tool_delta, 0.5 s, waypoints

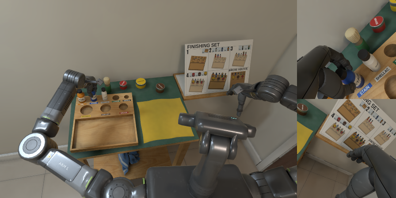R 404 618 534, 0 100 0, -6 0 100, 96, tips 15 -12 123, 21 106 124, 4 106 125, -13 107 122, -28 104 102. L -263 759 697, 1 100 1, -6 1 -100, 25, tips 15 -25 124, 24 -64 126, 6 -66 125, -10 -43 56, -22 -42 51. Base. Camera 842, 4 75 66, 100 -5 0

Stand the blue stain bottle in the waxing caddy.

R500500500 L500500511500500500485t502481495i499510497m500508497r500500500l500500500 B500500500
